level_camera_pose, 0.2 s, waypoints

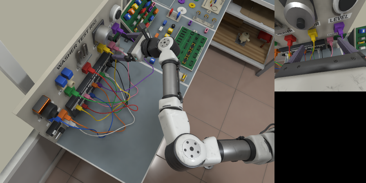R 9 783 531, -72 57 39, 47 0 88, 110. Camera 1095, 8 92 39, 100 -9 0
R502696383428557539547500588110

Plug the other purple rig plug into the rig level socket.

R505694382428557539547500588110
